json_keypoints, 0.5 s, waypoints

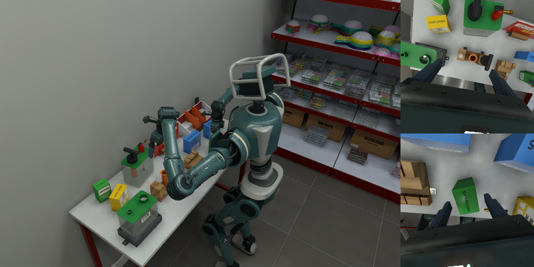R 292 -105 110, -1 0 -100, 31 -95 0, 76. L 324 361 323, 26 0 -97, 1 -100 0, 110. Base. Camera -365 1116 1170, 42 -68 -60, -84 -55 3
{"right": {"points": [292.7, -104.9, 230.3, 276.9, -59.0, 110.5, 306.9, -150.3, 110.1]}, "left": {"points": [293.1, 360.7, 439.0, 324.7, 296.2, 323.0, 322.9, 426.2, 323.0]}, "base": [0.0, 0.0, 0.000]}

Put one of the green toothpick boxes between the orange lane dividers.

{"right": {"points": [292.0, -104.1, 206.9, 276.3, -58.2, 87.1, 306.3, -149.5, 86.7]}, "left": {"points": [293.2, 360.7, 439.0, 324.8, 296.2, 323.0, 323.0, 426.2, 323.0]}}
